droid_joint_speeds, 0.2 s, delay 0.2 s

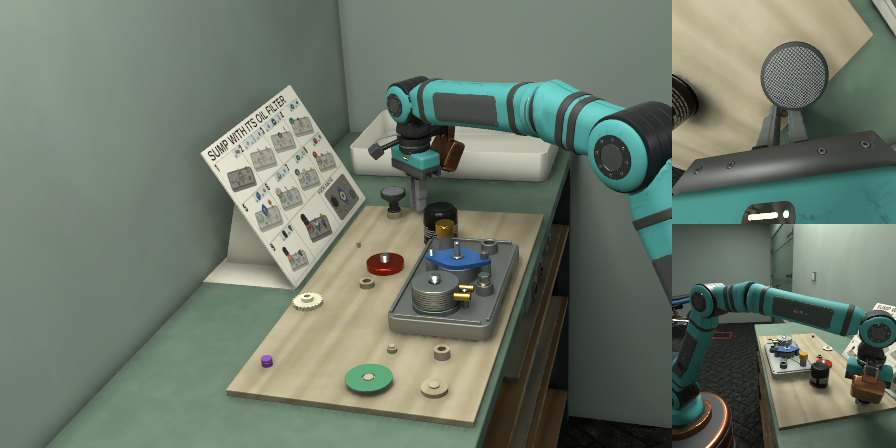R joints 42 26 72 0 82 93, 695 -576 34, 0 0 -100, 70 -72 0, 12. Camera 385 1150 788, 25 -88 -41, -97 -23 -10

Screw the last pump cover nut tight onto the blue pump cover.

[-0.07, -0.16, 0.00, 0.00, 0.16, -1.62, 1.00]
